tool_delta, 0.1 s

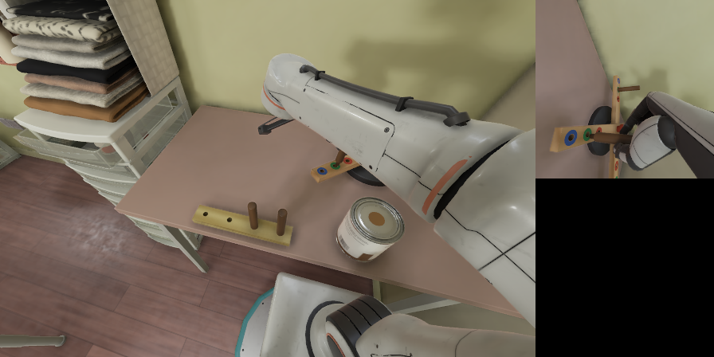R 217 372 434, 63 76 -13, 25 -5 97, 7, tips 23 46 176, 23 84 178, 10 64 89, -14 61 80, -31 60 73. Camera 558, 0 78 63, 100 0 0

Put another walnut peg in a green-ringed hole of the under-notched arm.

R502501501500499500493t502514496i502488496m500500500r500500500l501499500
